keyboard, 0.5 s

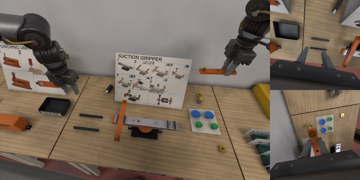R 406 382 441, 1 100 0, -4 0 -100, 25. L -299 468 395, 1 100 0, 98 -1 -20, 44. Base. Head 11 49. Camera 1546, 0 76 65, 100 0 0

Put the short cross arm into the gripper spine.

R> d1 x25 B 0 0 11.7
